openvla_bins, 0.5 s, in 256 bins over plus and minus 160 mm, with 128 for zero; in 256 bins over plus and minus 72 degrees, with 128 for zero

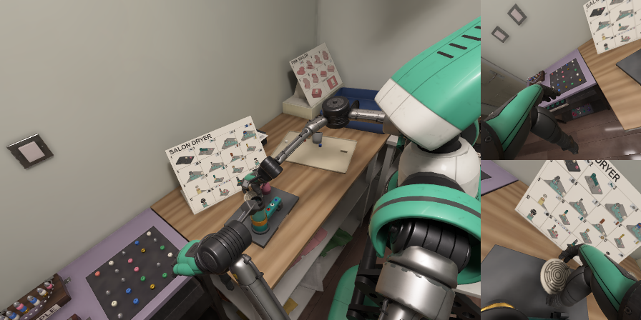R 53 146 1022, 11 81 58, -60 -41 69, 79, tips 15 0 124, 24 93 126, 7 94 125, -10 43 56, -22 42 51. L -73 254 557, 15 79 59, 84 21 -49, 96, tips 15 12 123, 21 -106 124, 4 -106 125, -13 -107 122, -28 -104 102. Base. Camera 799, -15 -79 -59

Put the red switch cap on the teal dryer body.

124 103 110 128 128 128 239 128 125 128 128 131 128 128 132 128 128 127 133 127 127 132 128 128 128 128 128 128 255 128 128 128 128 128 128 128 128 128 128 128 128 128 128 128 128 128 128
